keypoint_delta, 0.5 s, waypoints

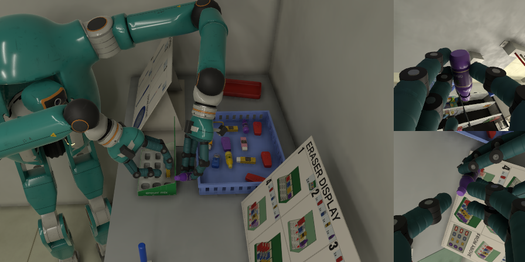R -78 650 626, 66 75 10, 68 -65 35, 16, tips 0 -17 146, 12 16 147, -12 16 147. L -5 695 652, -20 84 -50, 50 -35 -79, 16, tips 0 19 144, 12 -16 156, -12 -13 157. Base. Camera 862, 1 65 76, 100 -2 0

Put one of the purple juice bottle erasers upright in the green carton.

R524518492499502504507495498t500500500i500500500m500500500 L493499498488498503497485476t500495498i500502500m500504499 B500500500
